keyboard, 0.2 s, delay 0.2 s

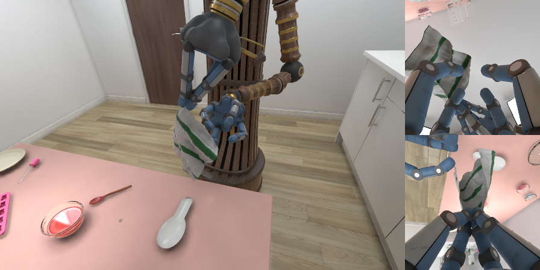R -46 183 421, -46 88 -10, -59 -39 -71, 0, tips 0 -10 182, 10 0 184, -2 9 183, -12 -1 184. L 34 307 460, -22 -8 -97, 84 50 -22, 49, tips 0 35 179, 35 0 179, 0 -34 179, -35 0 178. Camera 1309, -4 56 83, 100 7 0

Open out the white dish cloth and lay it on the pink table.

L> a4 r1 s16
